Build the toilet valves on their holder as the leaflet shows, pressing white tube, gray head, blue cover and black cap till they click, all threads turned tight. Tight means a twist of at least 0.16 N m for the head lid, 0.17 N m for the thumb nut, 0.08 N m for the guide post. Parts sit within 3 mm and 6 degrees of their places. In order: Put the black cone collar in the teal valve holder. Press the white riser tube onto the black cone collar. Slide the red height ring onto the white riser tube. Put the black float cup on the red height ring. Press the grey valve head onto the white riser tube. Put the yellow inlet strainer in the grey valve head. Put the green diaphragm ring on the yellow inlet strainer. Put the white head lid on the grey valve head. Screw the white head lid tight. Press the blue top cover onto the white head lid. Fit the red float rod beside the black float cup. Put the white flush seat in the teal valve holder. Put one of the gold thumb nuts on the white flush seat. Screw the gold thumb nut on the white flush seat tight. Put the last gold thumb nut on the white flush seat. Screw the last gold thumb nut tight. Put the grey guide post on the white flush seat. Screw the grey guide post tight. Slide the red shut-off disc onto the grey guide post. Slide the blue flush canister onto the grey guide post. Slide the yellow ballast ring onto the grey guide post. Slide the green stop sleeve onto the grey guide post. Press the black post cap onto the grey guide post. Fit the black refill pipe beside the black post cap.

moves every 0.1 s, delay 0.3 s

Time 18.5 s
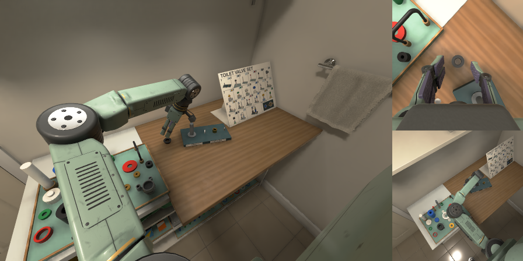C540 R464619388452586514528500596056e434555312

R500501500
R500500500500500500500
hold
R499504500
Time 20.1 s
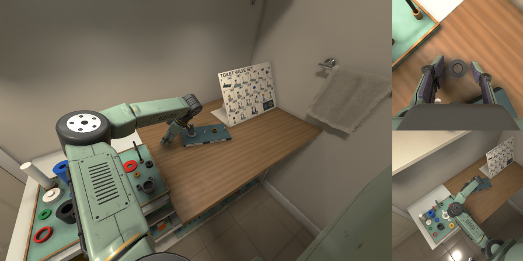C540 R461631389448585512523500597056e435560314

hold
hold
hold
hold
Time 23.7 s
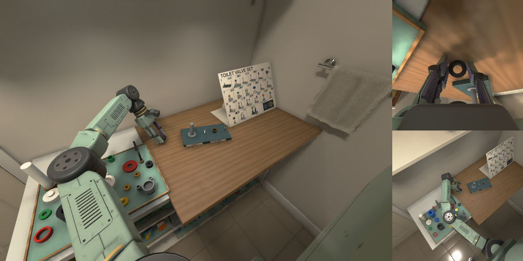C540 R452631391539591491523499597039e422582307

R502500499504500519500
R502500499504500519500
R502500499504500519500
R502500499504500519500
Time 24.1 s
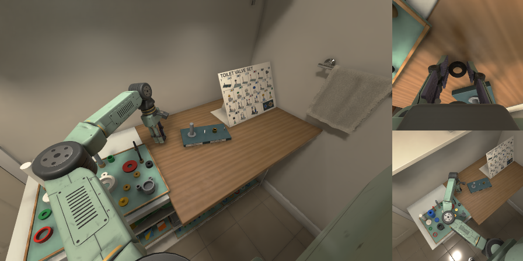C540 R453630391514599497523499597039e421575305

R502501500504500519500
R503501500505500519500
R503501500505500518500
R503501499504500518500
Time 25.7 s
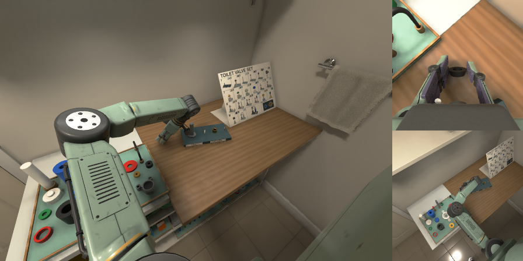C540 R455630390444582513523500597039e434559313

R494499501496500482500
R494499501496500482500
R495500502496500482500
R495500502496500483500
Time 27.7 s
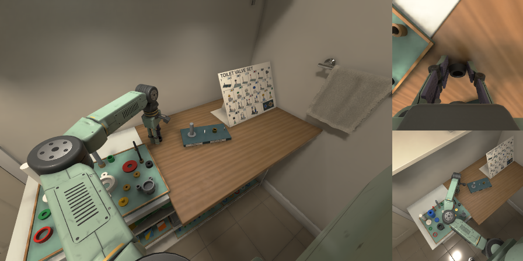C540 R447633392500600500523500597038e422572305

R500500500500500500513
hold
hold
hold
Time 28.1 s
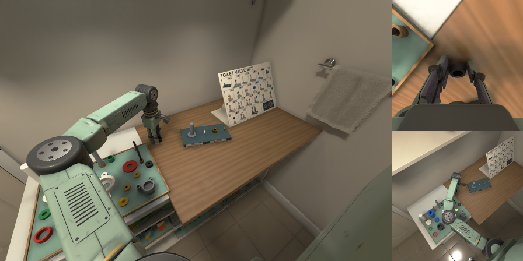C540 R446633392500600500523500597039e421572305

R501500500
R503499500
R505499499499501500500
hold
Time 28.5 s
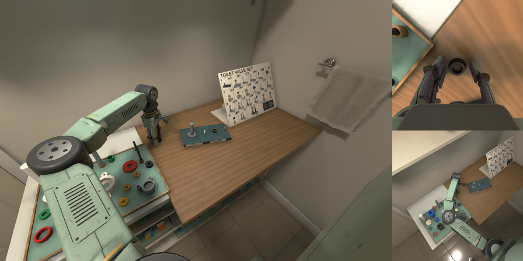C540 R447633392500600500523500597052e421572305

hold
hold
hold
R500500500500500500477
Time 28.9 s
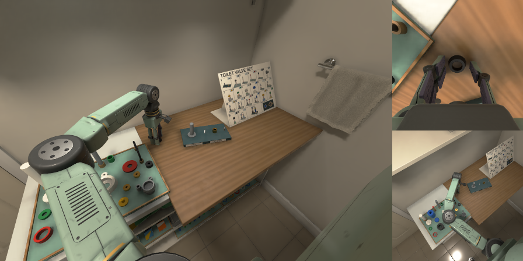C540 R448633392500600500524500597052e422572305

hold
hold
hold
hold
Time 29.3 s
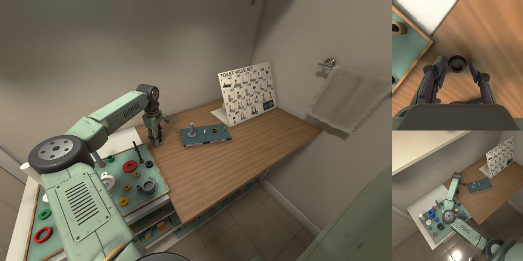C540 R448633392500600500524500597047e422572305

hold
hold
R500500500500500500492
R500498500
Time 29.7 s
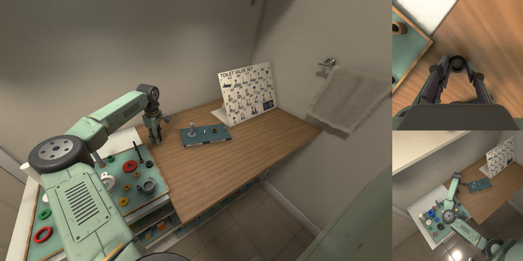C540 R448633392500600500524500597036e422572305

R500490500
R503481501
R513471502
R526464503
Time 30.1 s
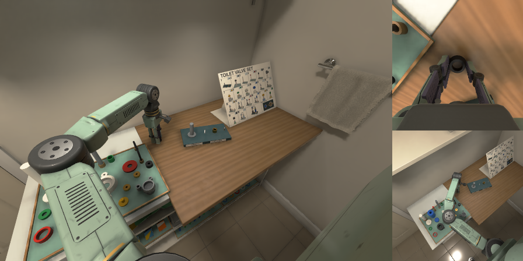C540 R448632392500600500524500597035e422571305

R537464504500500500500
R544467505
R547469505
R548471505
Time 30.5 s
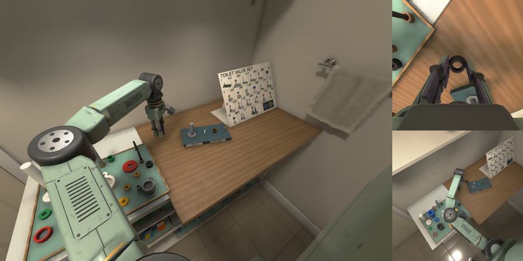C540 R457618393500600500523500597035e426564308

R549473505
R549477505
R544486504
R535497504
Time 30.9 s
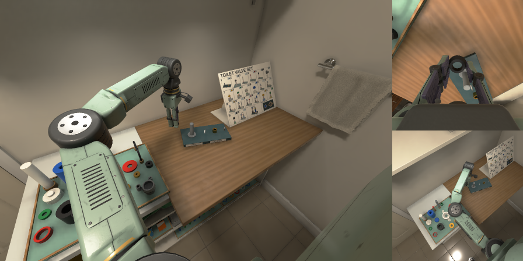C540 R477606395500600500523500597035e437558315

R519509502
R508516501
R501513500
hold
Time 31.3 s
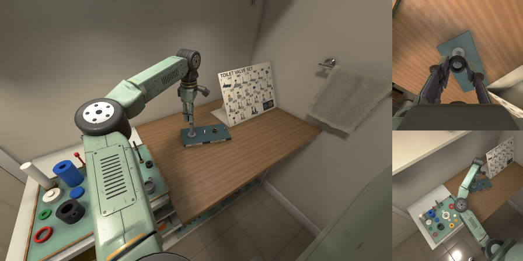C540 R492603396499600500524501597035e446556320

hold
hold
R499503501
R499506501
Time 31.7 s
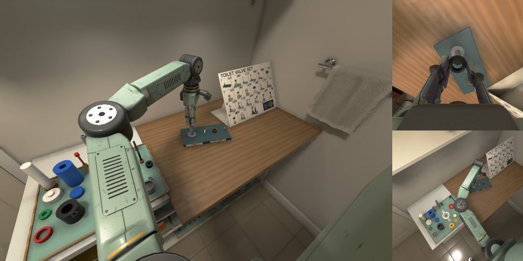C540 R492607396500600500523500597035e445558320

R500509501
R500509500
hold
R500502500
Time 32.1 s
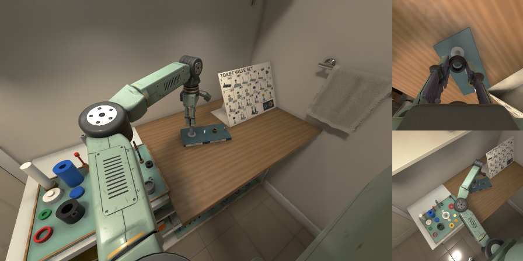C540 R492609397500600500523500597035e445559321

hold
hold
R500509500
R500519500
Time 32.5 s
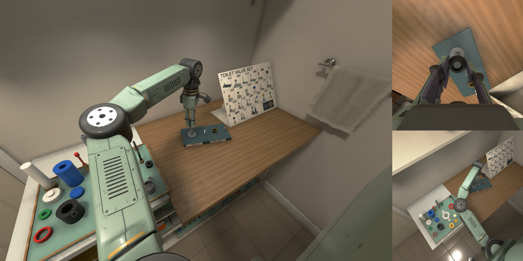C540 R492610397500600500523500597035e445560321

R500529500
R500533500
R500528500
R500521500
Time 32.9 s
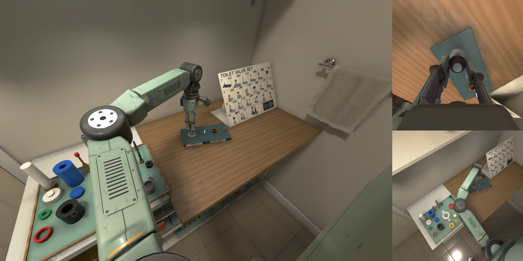C540 R492617397500600500524500597035e444563321

R500510500
hold
R500500500
hold
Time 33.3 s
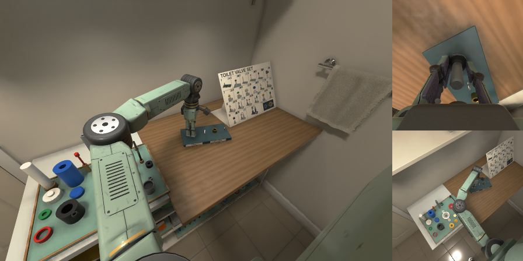C540 R492626397500600500524500597035e443567321

R500500500500500500513
hold
hold
hold
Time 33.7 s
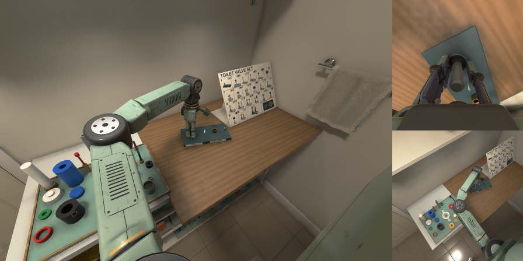C540 R492626397500600500524500597035e442567321

hold
hold
R500499500
R500491500
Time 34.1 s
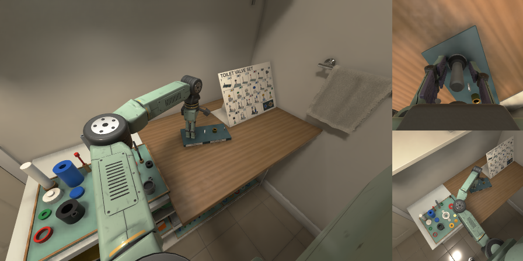C540 R492626397500600500524500597048e442567321

R498483500
R489478498
R478478494
R465480489
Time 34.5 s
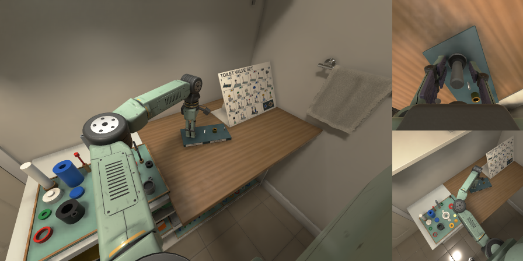C540 R492623397500600500524500597048e443566321

R456483484
R452487479
R453489475500501500500
R453489471
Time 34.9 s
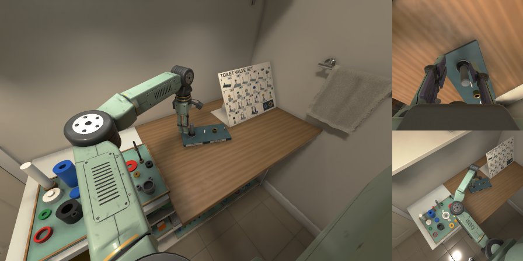C540 R478615392500600500523500597048e434561314

R455489469
R457490467
R458490465499501500500
R460490464
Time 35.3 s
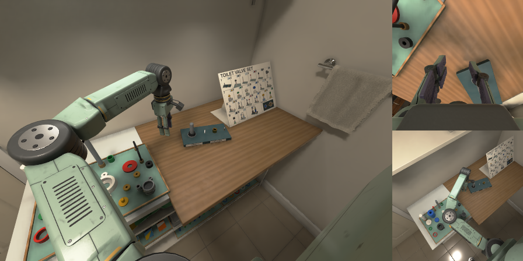C540 R459610381500600501524499597048e420559300

R460489463
R462490464
R461490463
R461490463499501500500
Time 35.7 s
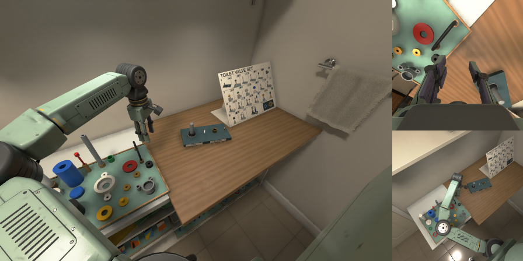C540 R442606366500600501525499597048e410557282

R461490463
R460490464
R458489464
R457489466500501500500
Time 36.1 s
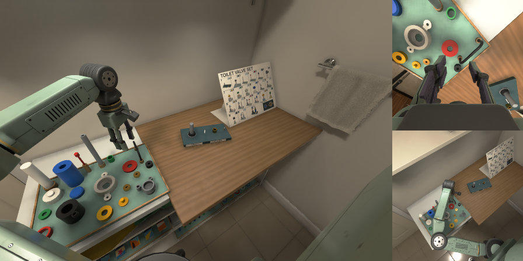C540 R426601351500600500526500597048e404557264

R457490469e498497466
R455490472e502489470
R453490475e503490476
R451490478e502496483
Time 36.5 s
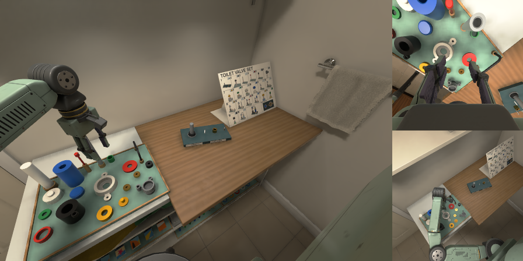C540 R408597336500600501527499596048e401557248

R449490481499501500500
R448490485
R447490490
R448492495500500501500
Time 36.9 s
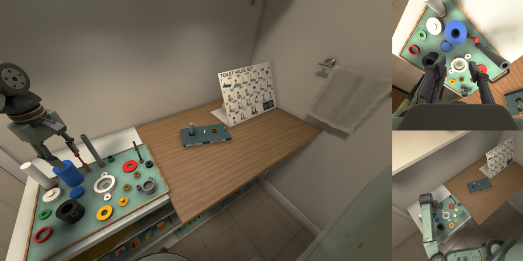C540 R388592327501600500528499596048e402554241

R451495499
R463501502
R477506503
R488506503
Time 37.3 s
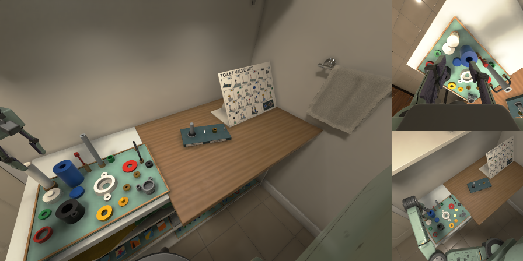C540 R366589324501600500528499596048e402554245

hold
hold
hold
R501507500500500501497
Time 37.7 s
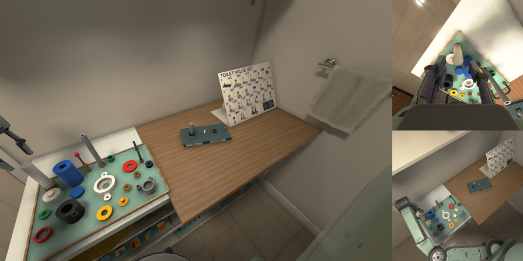C540 R360591325501600500528500596048e402555249

R502515500
R501524501
R500528501
R500525500
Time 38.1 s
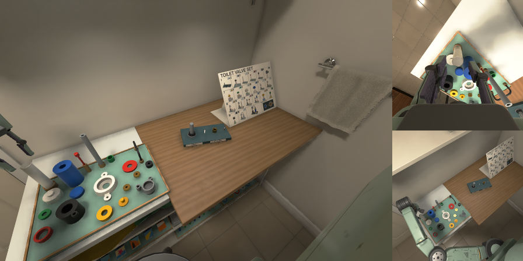C540 R360594325499600500528500596045e401557248

R500519499
R500509500
hold
hold
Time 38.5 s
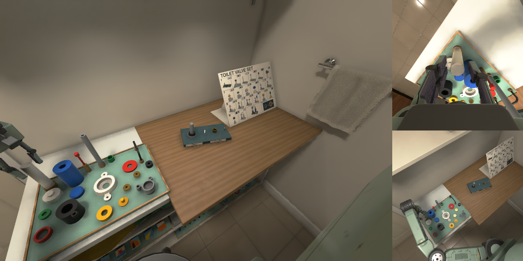C540 R360604325500600500528500596045e400561245

R500500500
R500500500500500500470
hold
hold
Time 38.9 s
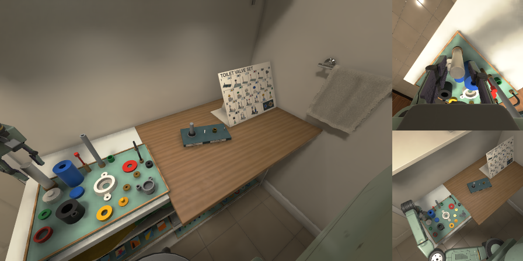C540 R360604325500600500528500596045e400562245

hold
hold
hold
hold
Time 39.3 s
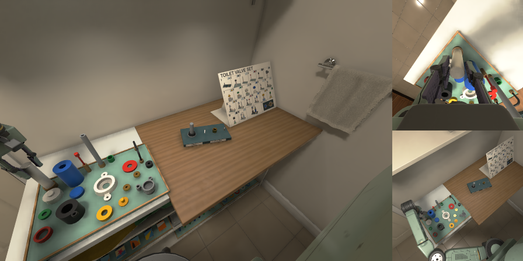C540 R360604325500600500528500596027e400562245

hold
hold
hold
R500499500
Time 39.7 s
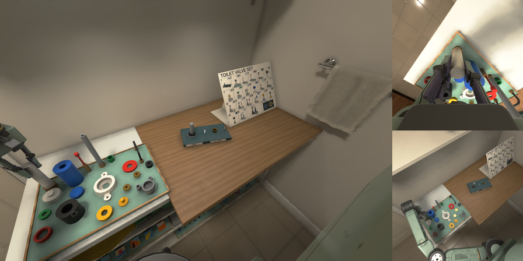C540 R360604325500600500528500596026e400562245

R500491500
R500481501
R501473503
R502471508
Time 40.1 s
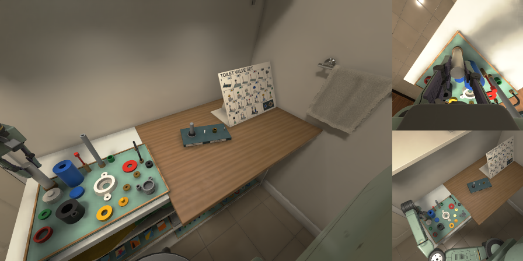C540 R360603325500600500528500596025e400561246

R506475522
R510481538
R515488548
R520491552
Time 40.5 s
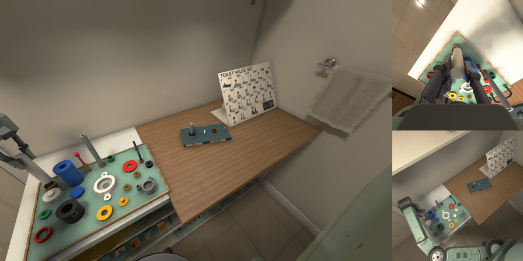C540 R361592329500600500528500596025e402556252

R524493550
R528494549
R532494546
R537494543
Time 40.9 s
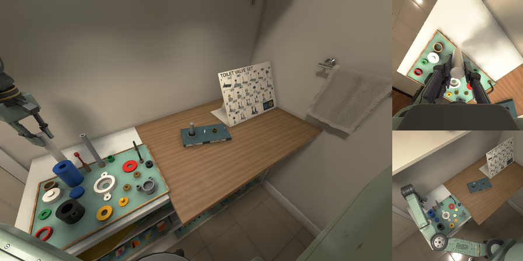C540 R369588349500600500528500596025e407553272

R542494538
R545494533
R548494528
R551494524
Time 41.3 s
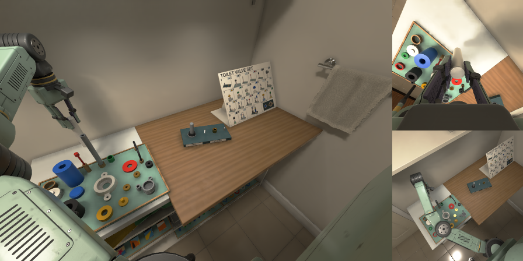C540 R384585367499600500528501596025e414552287

R553494519
R554494516
R555494513
R555494511
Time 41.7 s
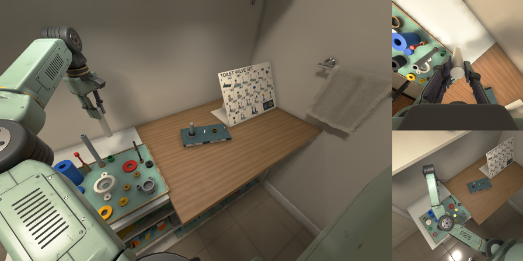C540 R405583378499600500528500596025e419550293

R556494509
R557494508
R557494507
R555494507
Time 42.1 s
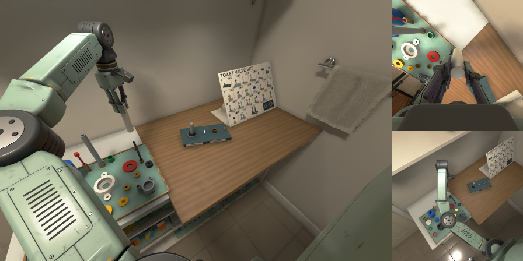C540 R428581383499600500528500596025e423548297

R556494508
R556494508
R557494509
R555494511
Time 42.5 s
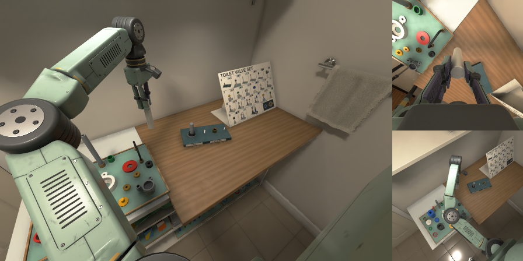C540 R452578386499600500528500596025e430546303

R556494514
R553496516
R547500517
R537505516
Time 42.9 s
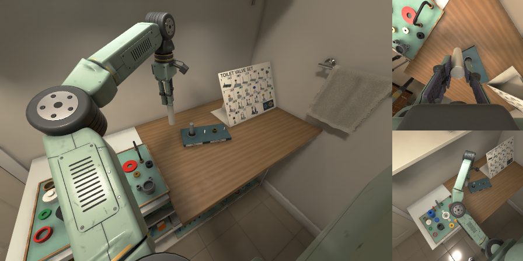C540 R475576390499600500528501596025e442544312

R522511510
R509514504
R501510501
hold
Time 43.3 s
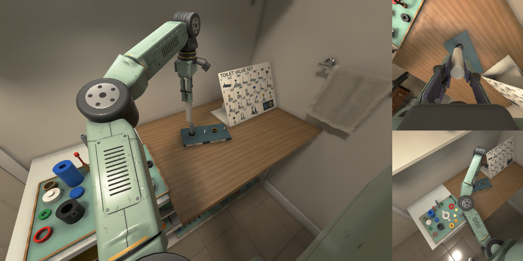C540 R491577396499600500528501596025e454545319

R500500500
hold
hold
R501503500
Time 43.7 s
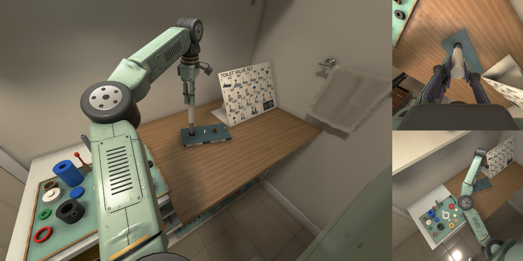C540 R492580397500600500528500596025e453546320

R502505500
R501508500
R500509500
R499512500
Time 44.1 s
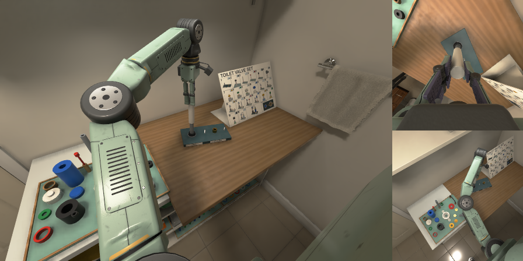C540 R492581397500600500528500596025e453547320

R500516500
R500522500
R500525500
R500523500
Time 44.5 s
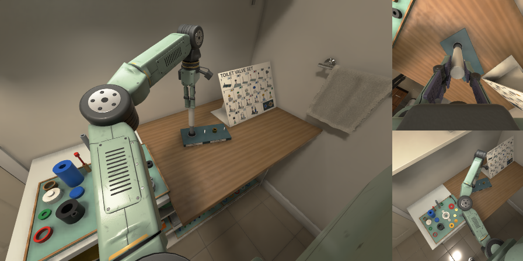C540 R492586397499600500528500596025e451549320

R500519500
R500515500501500500500
R500513500
R500515500
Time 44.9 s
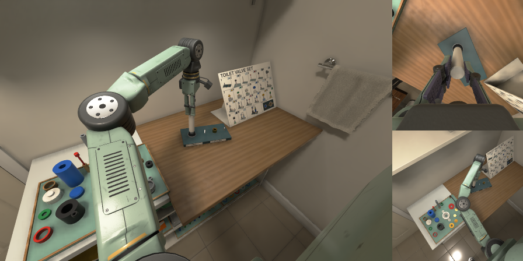C540 R492596397499600500528500596025e448553320

R500519501
hold
hold
R501511501
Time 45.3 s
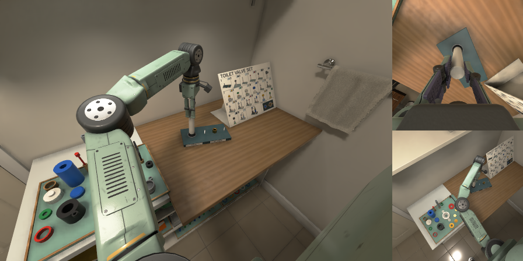C539 R492597397499600501528499596026e447554321

R501504501
R501501500
R501498500
hold
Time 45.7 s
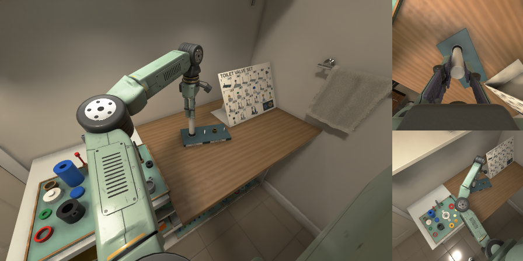C540 R492597397499600501528499596025e447554320

hold
R501498500499501500531
hold
R501497500
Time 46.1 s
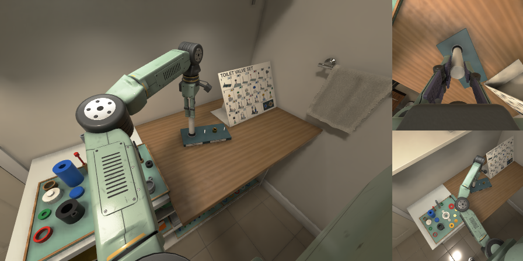C540 R492597397499600501528499596025e447553320

hold
hold
hold
hold
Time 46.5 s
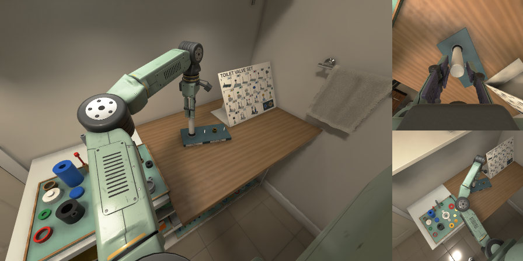C540 R492596397499600500529500596046e448553320

hold
hold
hold
R500498500
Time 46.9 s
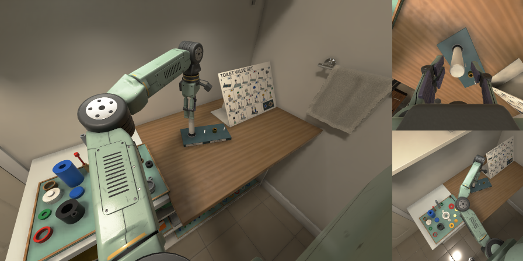C540 R492596397499600500529500596057e448553320

R500491500
R499484499
R495480497
R490480495500499500500
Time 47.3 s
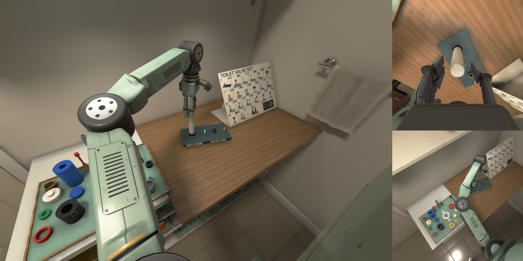C540 R492595397499600500529500596057e448553320

R484485491500498500500
R480490488500498500500
R475496485500498500500
R471500482500498500500
